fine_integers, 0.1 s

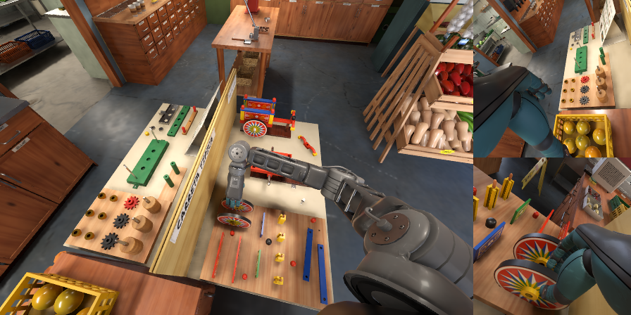R 401 -268 1006, 0 1 -100, -51 86 1, 26, tips 15 26 124, 21 68 125, 4 67 125, -12 65 122. L 420 401 1453, 0 0 -100, -88 47 0, 96, tips 15 12 123, 21 -106 124, 4 -106 125, -13 -107 122. Base. Head -48 55. Camera 209 -54 1714, 39 -43 -81, -74 -67 0
40106,-26820,100582,-8255,30295,179,2633,1509,2597,12426,2051,6809,12496,430,6653,12536,-1230,6493,12205,42010,40122,145305,16087,-26953,45,9600,1505,1201,12308,2111,-10567,12423,401,-10621,12530,-1254,-10688,12155,0,0,0,-8303,9524

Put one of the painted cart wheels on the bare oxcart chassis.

40107,-26820,99382,-8250,30285,177,1936,1509,2997,12426,2051,6409,12496,430,6153,12536,-1230,5893,12205,42012,40120,145313,16088,-26954,47,9600,1502,1198,12309,2112,-10566,12424,401,-10619,12530,-1256,-10688,12155,-5,-1,-4,-8297,9525
